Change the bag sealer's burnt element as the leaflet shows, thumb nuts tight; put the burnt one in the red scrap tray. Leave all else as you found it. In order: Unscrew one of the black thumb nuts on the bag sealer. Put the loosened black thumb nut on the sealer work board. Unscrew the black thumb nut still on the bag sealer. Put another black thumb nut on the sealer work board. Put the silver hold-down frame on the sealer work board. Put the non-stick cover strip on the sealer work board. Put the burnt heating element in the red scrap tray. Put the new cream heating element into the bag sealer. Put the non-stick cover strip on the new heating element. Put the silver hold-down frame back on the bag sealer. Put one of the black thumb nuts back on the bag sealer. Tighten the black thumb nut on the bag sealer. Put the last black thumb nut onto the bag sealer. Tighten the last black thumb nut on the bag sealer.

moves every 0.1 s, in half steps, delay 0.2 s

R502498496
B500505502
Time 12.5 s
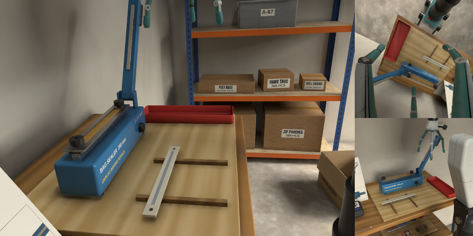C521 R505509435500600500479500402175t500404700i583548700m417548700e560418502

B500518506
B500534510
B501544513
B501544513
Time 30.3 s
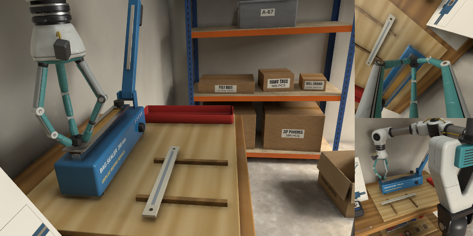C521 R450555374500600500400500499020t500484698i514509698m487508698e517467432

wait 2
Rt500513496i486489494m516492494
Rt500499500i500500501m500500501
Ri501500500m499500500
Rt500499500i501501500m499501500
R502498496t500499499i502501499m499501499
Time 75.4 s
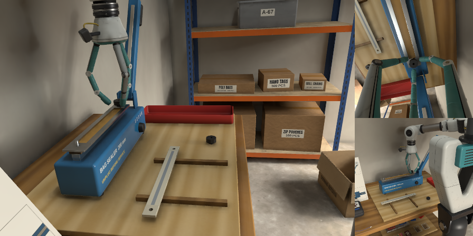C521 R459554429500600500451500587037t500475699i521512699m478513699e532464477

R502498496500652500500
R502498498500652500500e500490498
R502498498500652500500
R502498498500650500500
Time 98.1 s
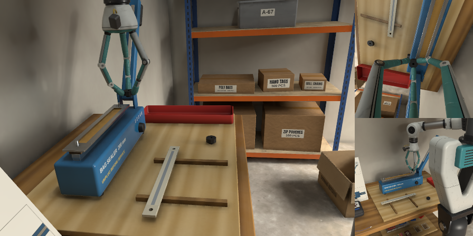C521 R467548428499600500414499551020t500482698i514507698m486508698e535461482

R590552485498638498500t500512496i485491494m515489493
R592570485500638500500
R592584485500638498500t500512497i486491495m515489494
R590592485500636498500m515490494e516532520
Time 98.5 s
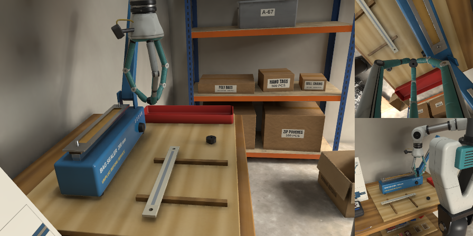C521 R484557426500600500485500599021t500481698i514507698m485507698e542461490

R582594486498624498500
R569590489500606500500i487492494m514490494
R549578491500574500500
R531560495500544500500
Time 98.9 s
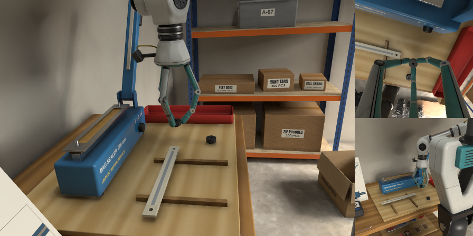C521 R498573424500600500555500583021t500481699i514507699m485507698e544467492

R515534495500520500500
R506514497
hold
hold
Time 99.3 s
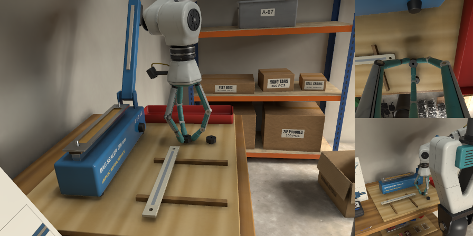C521 R502581423500600500570500571021t500481699i514507698m485507698e544471492

Ri488491495
hold
R500498498
hold
hold
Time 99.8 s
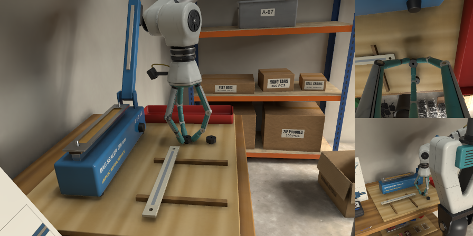C521 R502581423500600500570500571021t500481699i514507698m485507698e544471492

hold
Rt500507498i494496498m507495498
Rt500501500i500500501m500500501
Rt500499500i501500500m499500500
Rt500498500i501500499m499500499
Rt500498500i501500499m498500499
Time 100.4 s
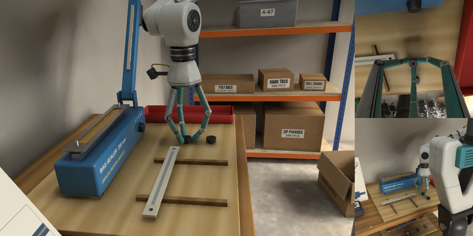C521 R502581423500600500570500571022t500481699i515508699m485508699e543471492

Rt500497500i502501500m498501500
Rt500492500i509505501m492505501
Rt500486500i514509501m487508501
Rt500483501i516510501m484510501
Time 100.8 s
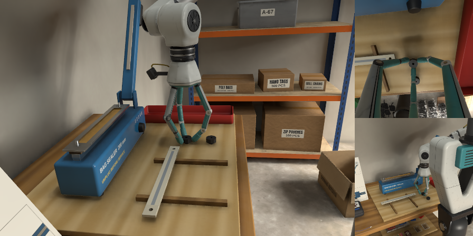C521 R502581423500600500570500571029t500477699i517509698m482509698e543471492

Rt500488500i512508500m488508500
hold
Ri503502500
hold
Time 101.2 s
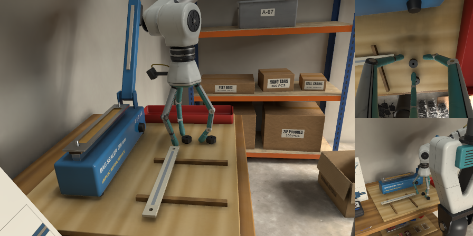C521 R502581423500600500570500571066t500459700i534519699m466519700e543471492

hold
R500486498
R498466498500502500500
R485442490500510502500
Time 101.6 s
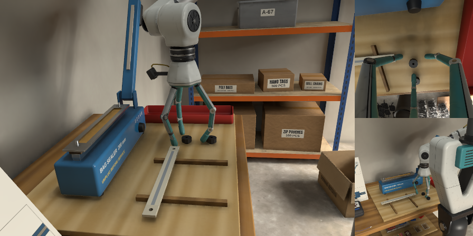C521 R502581423500600500570500571071t500458699i536521699m464521699e543471492

R464422478500524500500
R439412466500538500500e473462471
R420406458500548500500e462458456
R409408451500556500500
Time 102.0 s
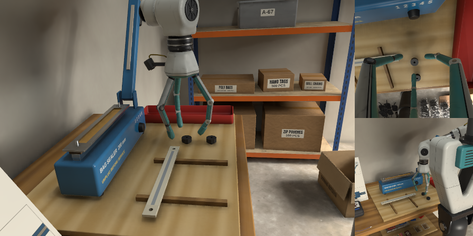C521 R499573422500600499574501567071t500458699i536521699m464521699e543468492

R405410448500558500500
R399422446502562500500
R391436443502566500500
R385456440500570500500
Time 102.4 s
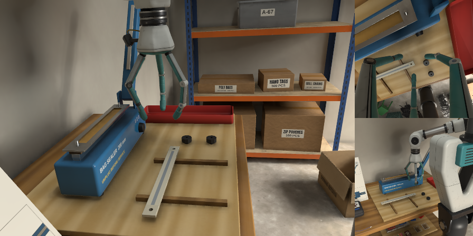C521 R485558415500600499591500542071t500458699i536521699m464521699e536461483

R387480440500570502500
R405502450500560502500
R433518465502542502500
R464522480500524502500
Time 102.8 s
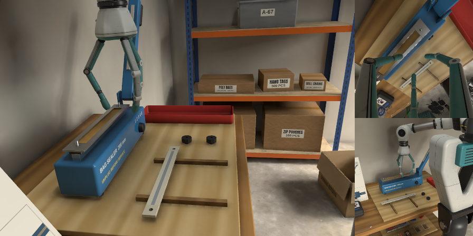C521 R464550404501600500600499499071t500458699i536521699m464521699e525460463

R487516491
hold
hold
hold
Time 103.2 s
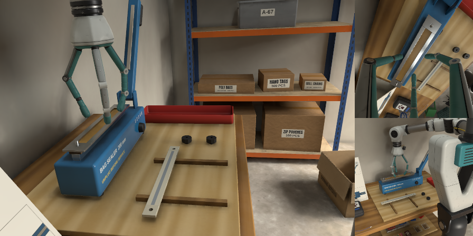C521 R457553401501600500599499484071t500458699i536521699m464521699e523463459

R502510498
R502520498
R504528498
R502524496
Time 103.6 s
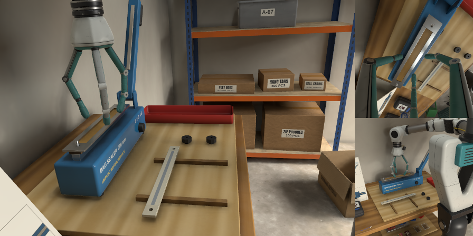C521 R457554401500600500599500484071t500458699i536521699m464521699e523464459

R502516496
hold
hold
hold
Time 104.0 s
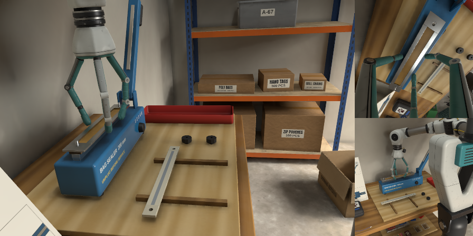C521 R457558401500600500599500484071t500458699i536521699m464521699e522465458

Rt500503500i498499500m502499500
Rt500508500i493496500m507496500
Rt500501500i498499500m502499500
Rt500505499i492496499m508496499
Rt500509499i489494498m511494498
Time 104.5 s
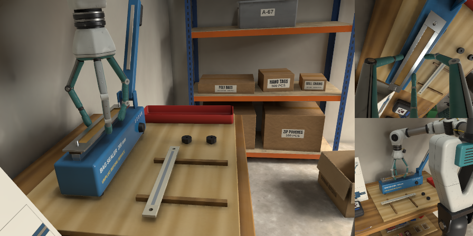C521 R457559401500600500599500484062t500463699i532519699m468519699e522465458

hold
Rt500510499i493494499m507494499
R502492498t500511498i496493499m504493499
R502486498t500510498i497493499m503493499
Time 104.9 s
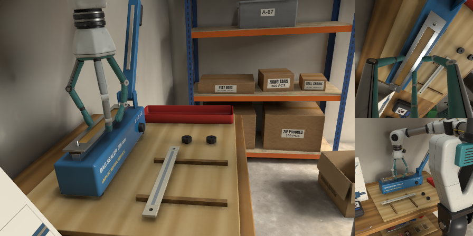C521 R457559401500600500599500484051t500464699i525517698m475517698e522465458

R502480498i498492499m502493499
R502478498
R502482498
Rm501492499
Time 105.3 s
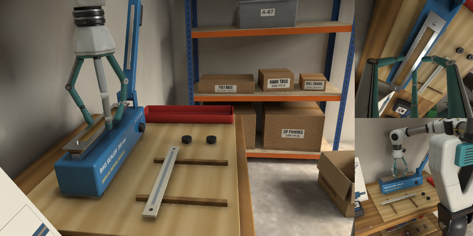C521 R457557401500600500599500484051t500464699i525516699m476517698e523464459

hold
hold
Ri499492499
hold
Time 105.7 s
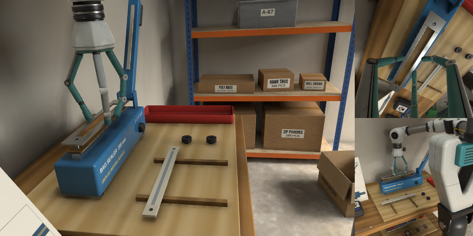C521 R457555401500600500599500484051t500464699i525516699m475516698e523464459

hold
Ri500492499m500492499
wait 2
R504480496
R506466497
R521458490
R544464480
R574482467
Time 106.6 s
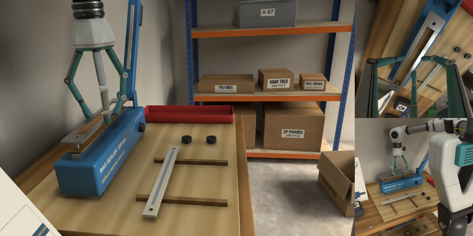C521 R457553401500600500599500484051t500463699i525515699m475515698e523463459

R597502457
R611520451
R614532449
R614542449
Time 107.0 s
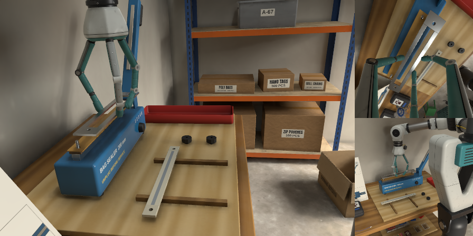C521 R467550397500600500599500484051t500463699i525515699m475515698e525459463

R611550451e500512502
R611552451e497510494
R611554451e493516487
R611556453i494496499m506496499
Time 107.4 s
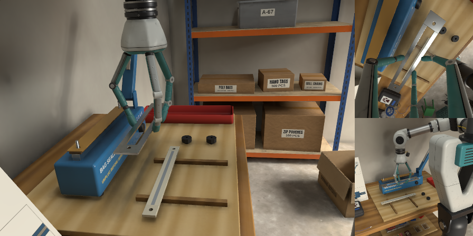C521 R486557389499600500599501484051t500463699i525515699m475515698e525460465

R609554453
R605554454
R597554457t500509499i496493499m504493499
R571550469
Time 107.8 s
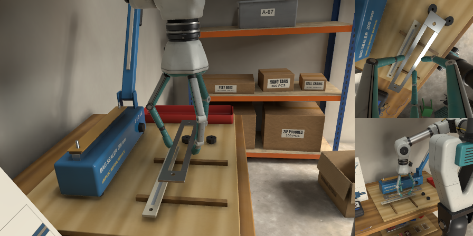C521 R504566381500600500599500484050t500464699i524517699m476517699e524463462

R546544479
R523528490
Ri497493498m503493498
hold
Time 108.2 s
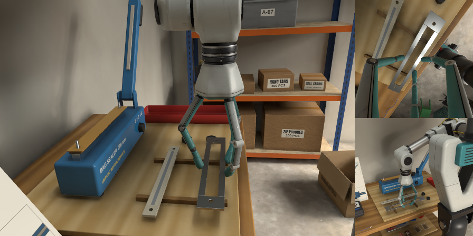C521 R517575376500600500599500484049t500464699i523516699m477516699e522468457

hold
Rt500510498i498493499m502493499
hold
R500502496
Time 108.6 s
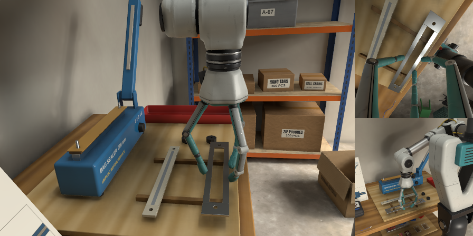C521 R519577375500600500599500484049t500463699i523516698m477516698e522469457

R502510496
R502518496
R502520498
R502516498
Ri499493499m501493499
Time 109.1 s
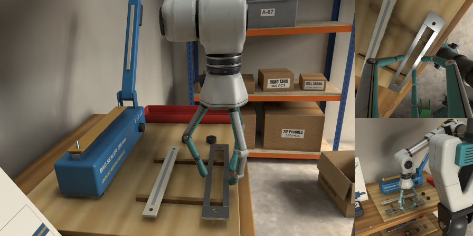C521 R519579375500600500599500484049t500463699i524516698m477516698e522470457

hold
hold
Rt500508499i499495500m501495500
Rt500503500i500498500m500498500
Rt500499500i501500500m499500500
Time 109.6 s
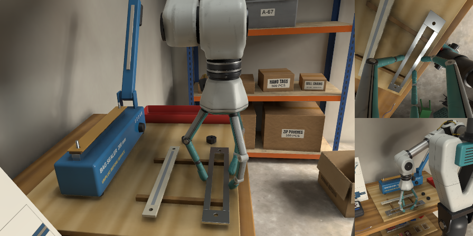C521 R519581375500600500599500484051t500462700i524516699m476516699e522472456

Rt500499500i501501500m499501500
Rt500498500i502501500m498501500
Rt500498500i503501500m498501500
Rt500495500i507503500m493503500
Rt500495500i509504500m490504500
Rt500498500i508503501m491503501
Rt500501500
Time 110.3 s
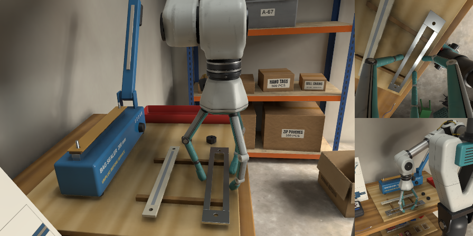C521 R519581375500600500599500484059t500459699i528518699m473518699e522472456

R502496498
R500480498i501500500
R496462500
R477444508
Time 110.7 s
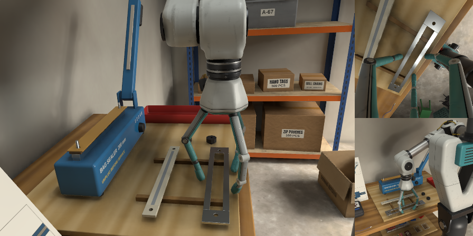C521 R519581375500600500599500484071t500457700i536521700m464521700e522471456

R454436517
R427434529
R408436537
R399440542
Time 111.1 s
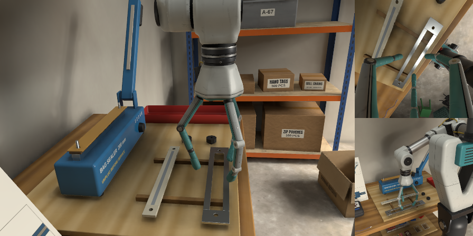C521 R514572377500600500599500484072t500457700i536521700m464521700e523466460

R395442544
R395442544
R393442544
R391442543e504478504
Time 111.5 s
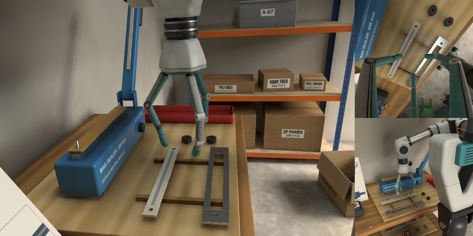C521 R499563383500600499599500484072t500457700i536521700m464521700e525463464

R391446543
R391456543
R389468545
R393486544
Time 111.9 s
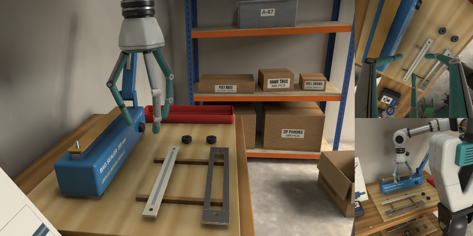C521 R478553392501600499599499484072t500457700i536521700m464521700e525459464

R401502540
R429518527
R458524516
R483520506
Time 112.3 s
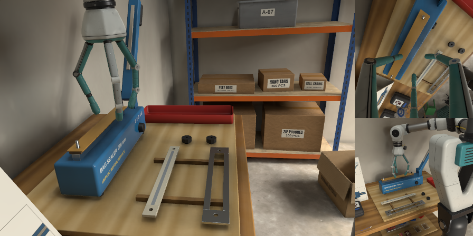C521 R460551399501600499599499484072t500457700i536521700m464521700e523462460

hold
hold
hold
hold
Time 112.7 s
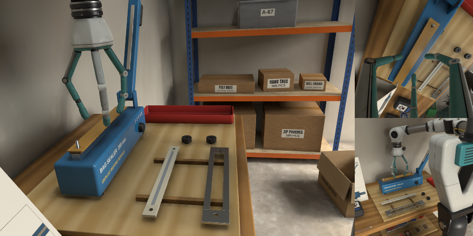C521 R456554401501600499599499484072t500457700i536521700m464521700e523464459

R502508496t500503500i497499500m502498500
R502518496t500505500i495497500m504497500
R502526496t500505500m504497500
R500524498t500505500i496497500m505498500
R502516498t500504499i495497499m505498499
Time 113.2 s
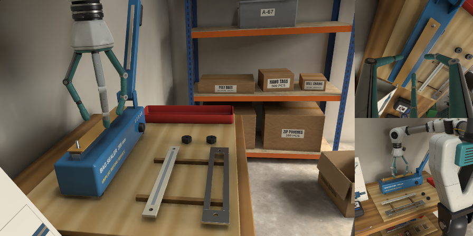C521 R456556401500600500599500484064t500461700i533519700m466519700e522465458

R502508498t500508499i490494498m510494498
Rt500501500i500501500m500499500
Ri503502501m497501501
hold
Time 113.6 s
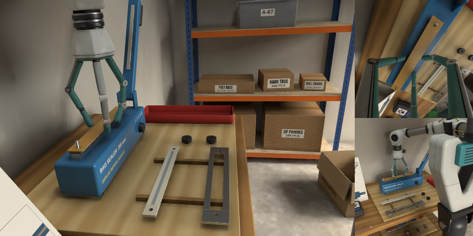C521 R456559401500600500599500484047t500469699i525514698m475514698e522467458

hold
Rt500504500i496497500m505498500
Rm505498500
Rt500504500i496497500m505498500
